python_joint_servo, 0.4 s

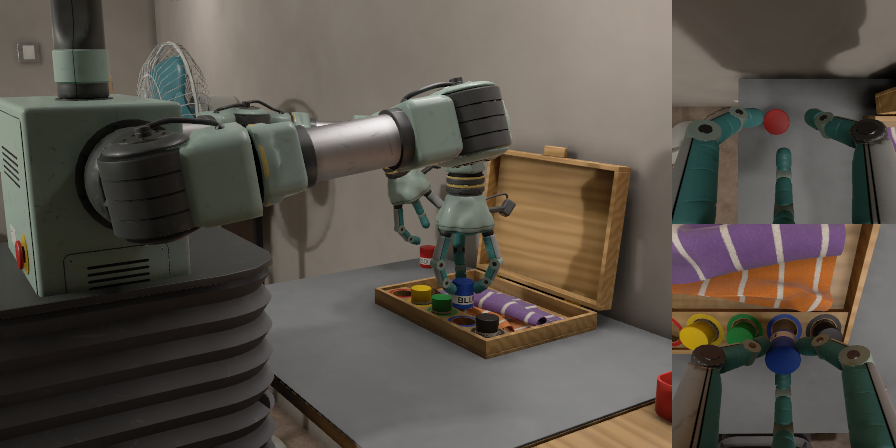R joints 99 13 -106 72 -107 95 -33, 584 -59 89, 1 -1 -100, -50 -87 0, 31, tips 0 -24 145, 20 11 145, -21 11 146. L joints 89 26 -95 46 -116 69 -57, 770 290 87, 47 -1 -88, 44 -87 24, 49, tips 0 33 146, 28 -16 146, -29 -17 146. Torso joints 258. Base. Camera -166 -958 451, 48 85 -22, 87 -50 -1
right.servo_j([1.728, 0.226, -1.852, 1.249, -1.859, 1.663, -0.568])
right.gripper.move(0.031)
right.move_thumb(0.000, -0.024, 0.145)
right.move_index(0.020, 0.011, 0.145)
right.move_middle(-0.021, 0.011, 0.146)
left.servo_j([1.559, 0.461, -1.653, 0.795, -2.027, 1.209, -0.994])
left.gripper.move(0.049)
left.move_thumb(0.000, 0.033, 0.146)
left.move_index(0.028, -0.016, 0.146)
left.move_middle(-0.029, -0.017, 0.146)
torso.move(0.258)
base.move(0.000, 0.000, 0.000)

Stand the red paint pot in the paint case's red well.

right.servo_j([1.722, 0.225, -1.852, 1.245, -1.859, 1.659, -0.570])
right.gripper.move(0.016)
right.move_thumb(0.000, -0.017, 0.143)
right.move_index(0.014, 0.008, 0.142)
right.move_middle(-0.013, 0.005, 0.142)
left.servo_j([1.547, 0.447, -1.635, 0.720, -2.008, 1.171, -1.046])
